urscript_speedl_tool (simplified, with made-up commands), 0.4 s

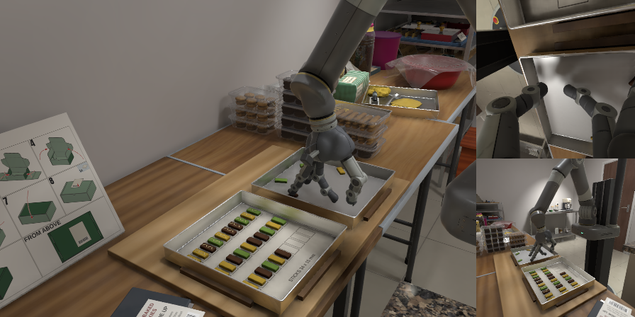R 243 546 945, 28 95 -9, -67 27 69, 26, tips 0 -26 176, 30 126 156, 0 24 178, -30 125 157. Camera 608, 0 43 90, 100 1 0

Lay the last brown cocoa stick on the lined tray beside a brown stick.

speedl(in_tool([-0.006, 0.023, -0.056, -0.03, 0.23, 0.65]), a=5)
rq_move(210)
set_thumb([0.000, 0.000, 0.000])
set_index([0.000, -0.002, 0.000])
set_middle([0.000, 0.000, 0.000])
set_ring([0.000, 0.000, 0.000])
